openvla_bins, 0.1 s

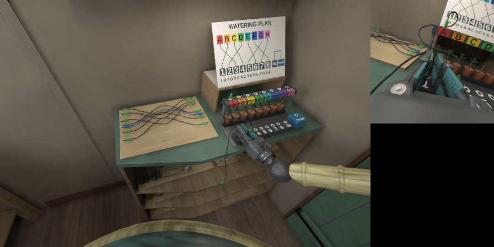R 260 33 776, -43 -63 65, 91 -30 31, 10. Base. Camera 1520, 0 -72 -70

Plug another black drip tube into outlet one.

128 130 129 128 128 128 1 128 128 128
